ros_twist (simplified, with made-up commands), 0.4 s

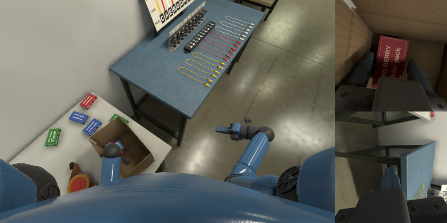R 420 -285 895, 34 75 -57, 24 52 82, 0. L 327 304 829, 31 29 -91, 67 -74 -1, 69. Base. Head 0 61. Camera 96 0 1702, 48 0 -88, 0 -100 0

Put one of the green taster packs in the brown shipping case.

right_twist: {linear: {x: 0.000, y: 0.000, z: 0.000}, angular: {x: 0.00, y: 0.00, z: 0.00}}
right_gripper: {position: 0.000}
left_twist: {linear: {x: 0.005, y: -0.005, z: 0.215}, angular: {x: 0.00, y: 0.00, z: 0.00}}
left_gripper: {position: 0.069}
cmd_vel: {linear: {x: 0.000, y: 0.000}, angular: {z: 0.000}}
head: {pan: 0.00, tilt: 0.00}
